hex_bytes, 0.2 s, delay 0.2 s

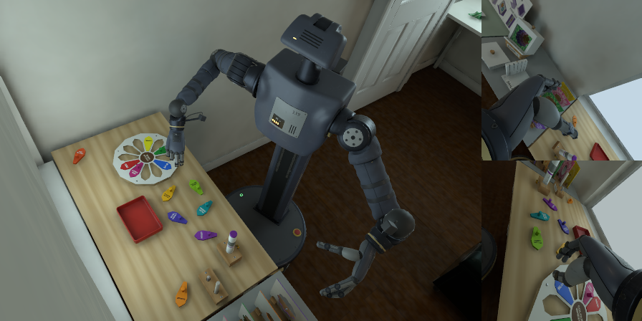R -111 1233 945, -3 100 -7, 6 -7 -100, 25, tips 15 27 125, 24 67 126, 6 68 126, -10 40 66, -22 39 59. L 320 870 352, -89 45 11, -6 -35 94, 96, tips 15 12 123, 21 -106 124, 4 -106 125, -13 -107 122, -28 -104 102. Base. Camera 1317, 10 78 61, 99 -12 0

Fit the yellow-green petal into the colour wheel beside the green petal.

95C9798677E56EF7D8BC0800800800800800800800800800800800800800800800800800800800800800000800800800800800800800800800800800800800800800800800800
